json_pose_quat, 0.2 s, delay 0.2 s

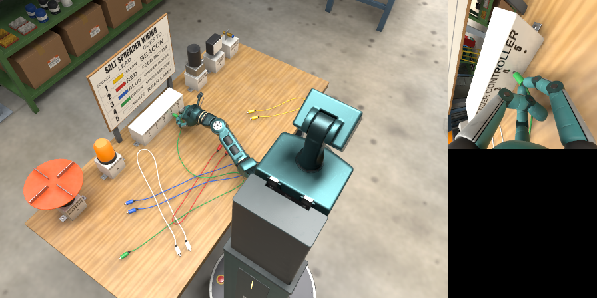R 265 654 46, 1 78 -63, -2 -63 -78, 17, tips 0 29 104, 9 5 151, -9 5 151. Base. Camera -487 -100 1320, 47 32 -83, 56 -83 0
{"arm": {"position": [0.265, 0.654, 0.046], "rotation": [0.431, -0.902, 0.010, -0.003], "gripper": 0.017, "thumb": [0.000, 0.029, 0.104], "index": [0.009, 0.005, 0.151], "middle": [-0.009, 0.005, 0.151]}, "base": [0.000, 0.000, 0.000]}

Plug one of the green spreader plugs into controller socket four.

{"arm": {"position": [0.265, 0.667, 0.047], "gripper": 0.002, "index": [0.001, 0.001, 0.146], "middle": [0.001, 0.000, 0.146]}}
